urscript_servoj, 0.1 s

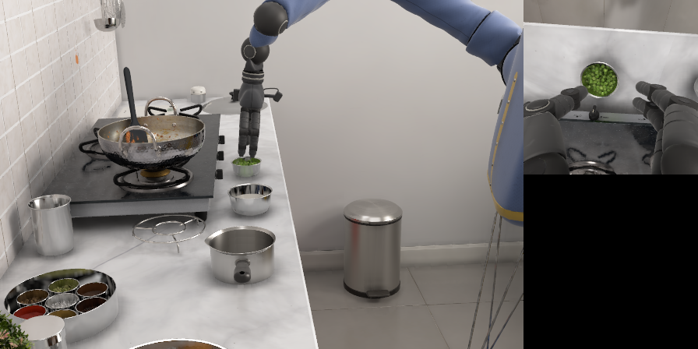R joints 123 16 -121 95 -63 23 63, 834 -10 99, 12 2 -99, -25 97 -1, 80, tips 0 -51 177, 15 52 178, -15 51 178. Torso joints 529. Base. Camera 362 1850 658, 21 -92 -32, -98 -21 -4
servoj([2.1427, 0.2777, -2.1119, 1.6494, -1.1080, 0.3970, 1.1025])
rq_move(121)
set_thumb([0.000, -0.051, 0.177])
set_index([0.015, 0.052, 0.178])
set_middle([-0.015, 0.051, 0.178])
set_torso([0.529])
set_base([0.000, 0.000, 0.0000])

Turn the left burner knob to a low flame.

servoj([2.1685, 0.3225, -2.0651, 1.8362, -1.0321, 0.1232, 1.2591])
rq_move(152)
set_thumb([0.000, -0.042, 0.177])
set_index([0.015, 0.040, 0.178])
set_middle([-0.015, 0.039, 0.178])
